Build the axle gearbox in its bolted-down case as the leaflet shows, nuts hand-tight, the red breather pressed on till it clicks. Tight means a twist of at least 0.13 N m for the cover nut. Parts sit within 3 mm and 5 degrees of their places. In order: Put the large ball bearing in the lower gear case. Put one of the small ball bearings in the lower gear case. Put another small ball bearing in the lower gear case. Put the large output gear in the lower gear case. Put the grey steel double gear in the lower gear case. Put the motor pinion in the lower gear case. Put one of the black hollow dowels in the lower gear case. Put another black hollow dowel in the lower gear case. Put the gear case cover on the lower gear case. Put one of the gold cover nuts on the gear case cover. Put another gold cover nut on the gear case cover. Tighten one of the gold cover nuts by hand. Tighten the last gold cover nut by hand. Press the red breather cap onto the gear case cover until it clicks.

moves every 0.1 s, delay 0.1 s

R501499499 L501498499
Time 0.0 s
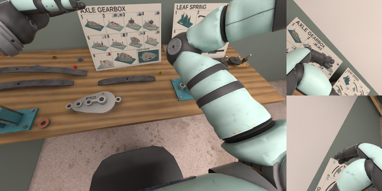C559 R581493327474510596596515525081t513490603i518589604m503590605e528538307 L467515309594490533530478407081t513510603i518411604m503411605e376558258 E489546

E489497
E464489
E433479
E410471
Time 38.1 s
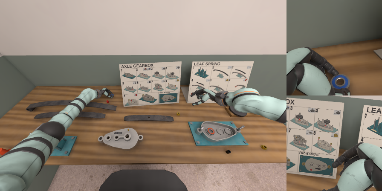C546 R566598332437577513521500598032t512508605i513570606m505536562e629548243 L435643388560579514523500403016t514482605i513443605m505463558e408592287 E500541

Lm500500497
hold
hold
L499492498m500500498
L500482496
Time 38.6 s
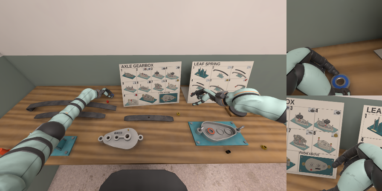C546 R566598332437577513521500598032t512508605i513570606m505536562e629548243 L435643388560579514523500403016t514482605i514443605m505463556e407591287 E500541

L504471488t500490498i501510498m500500498
L507464476t501489497i501511497m500499498
L511461466t501487497i501513496
L514463460t501486497i501514496
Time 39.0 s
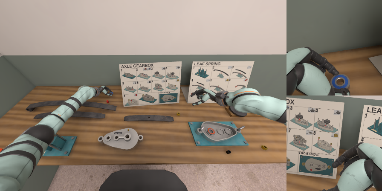C546 R566598332437577513520500598032t512508605i513570606m505536562e629548243 L438630381559579515524501403017t513481604i513442606m505462553e394590279 E500541

L515464458
L515465458499501499500
L515465459
L515466460
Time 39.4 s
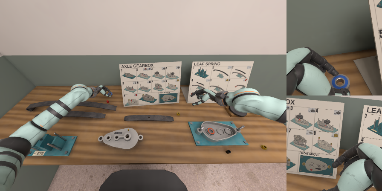C546 R566598332437577513521500598032t512508605i513570606m505536562e629548243 L444615363559579515524501403017t513482605i512443605m505462553e383587269 E500541

L513470463
L510475470
L506485482
hold
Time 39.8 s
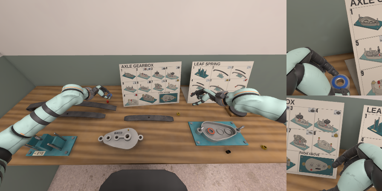C546 R566598333437577513521500598032t512508605i513570606m505536562e629548244 L448603349559579515524500403017t513482605i512443605m505462553e378584265 E500541

Lt501488497i502511497
Lt500492498i501507498
Lt500494499i501506499m500500501
B500507505
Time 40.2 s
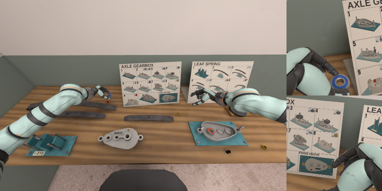C546 R566598332437577513521500598032t512508605i513570606m505536562e629548243 L449603348560579514523500403017t513482604i513442605m505462553e378584265 E500541

Lm500501502 B500520515
B501534525
B501545533
B500553539
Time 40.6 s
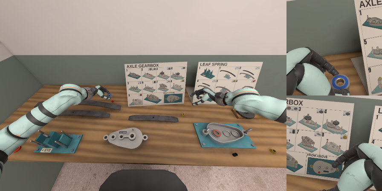C546 R565598333437576513520500598032t512508605i513570606m505536562e623548247 L447602348559579514523500403017t513482605i513442605m505463554e371584264 E500541

B500558542
R501498497500500500500 B500560543
B500557541
B500550537
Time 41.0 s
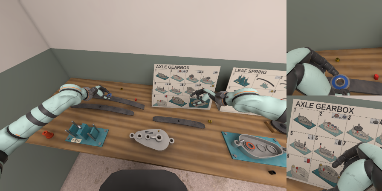C546 R567598332437577513520500598032t512508605i513570606m505536562e627548245 L449603348560579514523500403017t513482605i513442605m505463555e375584263 E500541

B500541531
B500529521
B500515511
B501508506
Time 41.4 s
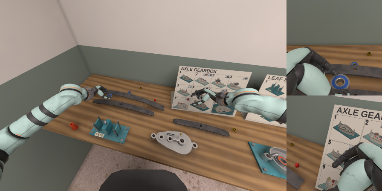C546 R568597332438577513521500598032t512508605i513570606m505536562e632548243 L450603348560579514523499403017t513482605i513442605m505463555e380584265 E500541

B504514510
B508526520
B511538529
B514548536
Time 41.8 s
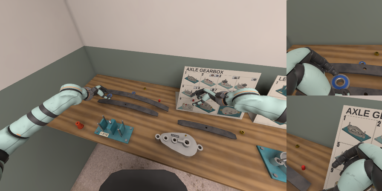C546 R565599333436576513520500598032t512508605i513570606m505536562e622548248 L447602349559580514523500403017t513482605i513442605m505463555e370584266 E500541

B516555541
B516558543
B515556542
B514551539
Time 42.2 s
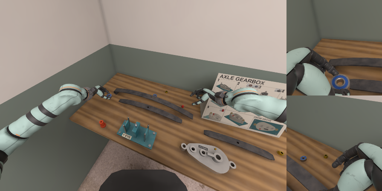C547 R567598332437577513520500598032t512508605i513570606m505536562e627548245 L449603348560579514523499403017t513482605i513442605m505463555e375584263 E500541

B512543533
B509532525
B506520515
hold
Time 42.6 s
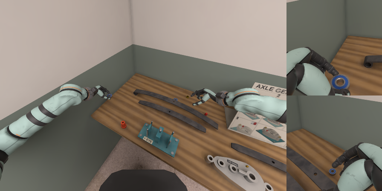C547 R567598332438577513520500598032t512508605i513570606m505536562e631547243 L449603348560579514523499403017t513482605i513442605m505463555e380584265 E500541

R504499498
B497494495
L496501501 B496491492
L499499499
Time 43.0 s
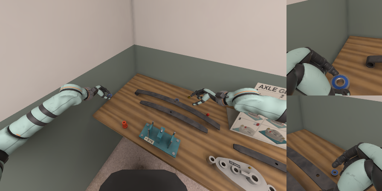C546 R566598332437577513520500598032t512508605i513570606m505536562e630548243 L449603348560579514523500403017t513482605i513442605m505463555e379584265 E500541

hold
R498499500
hold
hold
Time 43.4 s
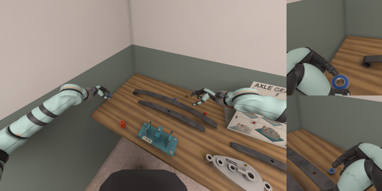C546 R566598333437577513520500598032t512508605i513570606m505536562e629548244 L449603348560579514523500403017t513482605i513442605m505463555e378584265 E500541

hold
hold
hold
hold
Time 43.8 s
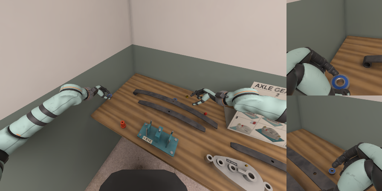C546 R566598332437577513520500598032t512508605i513570606m505536562e629548244 L449603348560579514523500403017t513482605i513442605m505463555e378584265 E500541

hold
hold
hold
hold
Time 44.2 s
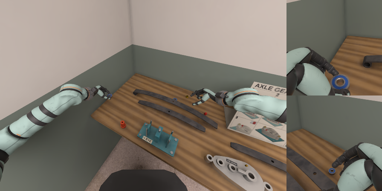C546 R566598332437577513520500598032t512508605i513570606m505536562e629548244 L449603348560579514523500403017t513482605i513442605m505463555e378584265 E500541

Lt501493499
R500499500t500501500i500499500 L501498499
R499505509500492495500t500503500i500497500 L515495496
R498512521499483490500t500501500i500500499 L533490493
R498515529499478487500t500504500i500497500 L546487492t501492499
R498516530501477487500t501500500i500501500 L552486491t501491498i501508498
